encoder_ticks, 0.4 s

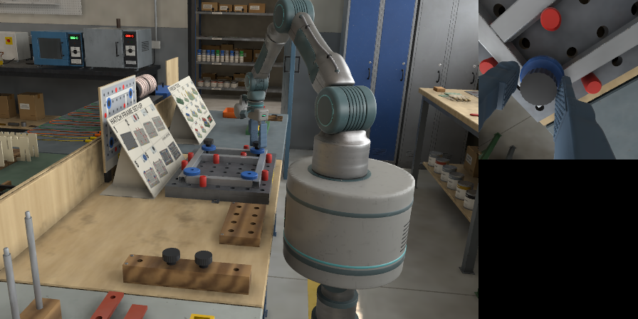R joints 45 50 87 0 43 79, 475 -439 97, 0 0 -100, 83 -55 0, 47. Torso joints 254. Base. Camera -217 1200 598, 40 -86 -31, -90 -43 2
2555,2613,3037,2045,2542,2947,47,254,0,0,2048

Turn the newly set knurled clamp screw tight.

2540,2596,3076,2050,2516,2303,47,254,0,0,2048
